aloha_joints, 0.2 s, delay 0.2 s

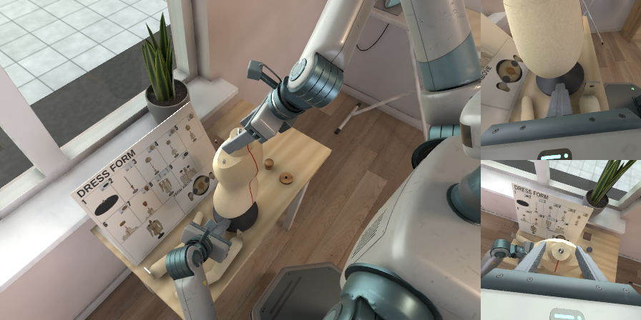R joints 137 15 -108 133 -91 65 107, 474 3 389, 52 9 -85, 18 -98 0, 76. L joints 6 24 -18 121 -116 82 -44, 458 67 29, 13 -75 -65, -99 -17 0, 0. Torso joints 685. Base. Camera 194 383 948, 34 -48 -81, -79 -62 4
[0.109, 0.416, -0.308, 2.113, -2.024, 1.426, -0.767, 0.00, 2.391, 0.267, -1.888, 2.321, -1.589, 1.133, 1.872, 0.59, 0.685, 0.000, 0.000, 0.000]

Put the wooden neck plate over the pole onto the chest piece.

[0.112, 0.413, -0.318, 2.104, -2.041, 1.431, -0.764, 0.00, 2.485, 0.426, -1.765, 2.353, -1.401, 1.138, 1.590, 0.59, 0.683, 0.000, 0.000, 0.000]
